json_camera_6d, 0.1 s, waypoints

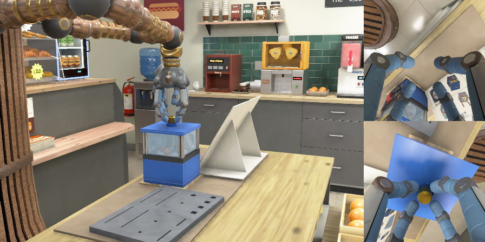R -36 -16 1451, 0 98 18, -66 -13 74, 37, tips 0 -28 179, 28 0 179, 0 28 179, -29 0 179. L -53 -82 1754, 1 98 18, 41 -16 90, 56, tips 0 38 179, 38 0 179, 0 -38 179, -38 0 179. Base. Camera 493, -1 -98 -18
{"right": {"position": [-0.036, -0.016, 1.451], "rotation": [-0.754, 0.115, -0.647, -0.657, -0.132, 0.742], "gripper": 0.037, "thumb": [0.000, -0.028, 0.179], "index": [0.028, 0.000, 0.179], "middle": [0.000, 0.028, 0.179], "ring": [-0.029, 0.000, 0.179]}, "left": {"position": [-0.053, -0.082, 1.754], "rotation": [-0.911, -0.068, 0.408, 0.413, -0.163, 0.896], "gripper": 0.056, "thumb": [0.000, 0.038, 0.179], "index": [0.038, 0.000, 0.179], "middle": [0.000, -0.038, 0.179], "ring": [-0.038, 0.000, 0.179]}, "base": [0.000, 0.000, 0.000]}

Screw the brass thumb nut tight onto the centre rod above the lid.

{"right": {"position": [-0.037, -0.015, 1.451], "rotation": [-0.270, 0.170, -0.948, -0.963, -0.045, 0.267], "gripper": 0.036, "thumb": [0.000, -0.028, 0.179], "index": [0.028, 0.000, 0.178], "middle": [0.000, 0.028, 0.179], "ring": [-0.029, 0.000, 0.179]}, "left": {"position": [-0.053, -0.082, 1.754], "rotation": [-0.914, -0.068, 0.400, 0.406, -0.162, 0.899], "gripper": 0.056, "thumb": [0.000, 0.038, 0.179], "index": [0.039, 0.000, 0.179], "middle": [0.000, -0.038, 0.179], "ring": [-0.038, 0.000, 0.179]}, "base": [0.000, 0.000, 0.000]}
